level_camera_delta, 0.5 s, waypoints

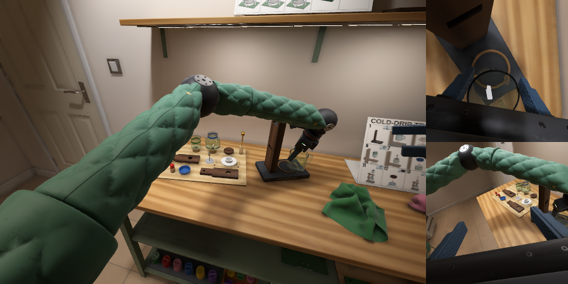R 403 201 339, -80 28 52, 56 7 82, 110. L 370 490 706, -24 93 28, 60 -9 80, 76. Camera 601, 0 52 86, 100 1 0

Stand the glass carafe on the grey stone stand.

R500500500500500500500 L500507500500500500524
